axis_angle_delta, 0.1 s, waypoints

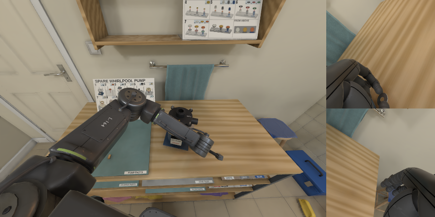R 419 -385 382, 0 0 -100, 100 0 0, 81, tips 13 -10 103, 18 89 104, 3 90 105, -11 90 102, -24 88 86. L 468 -69 73, 0 0 -100, -99 13 0, 6, tips 15 -25 90, 15 -51 92, 5 -37 54, -8 -35 49, -18 -34 44. Base. Head 18 42. Camera 133 23 612, 71 23 -67, 31 -95 0

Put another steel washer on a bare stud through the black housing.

right position: 0.0 0.0 0.0; rotation: -0.72 -0.69 -0.06 0.1
left position: -0.3 -0.6 9.0; rotation: 0.60 0.77 -0.20 0.2; gripper: 0.0; thumb: 0.0 -0.4 -0.2; index: 0.0 0.3 -0.3; middle: 0.0 0.0 0.0; ring: 0.0 0.0 0.0; little: 0.0 0.0 0.0
base: 0.0 0.0 0.0
head: -0.3 0.1
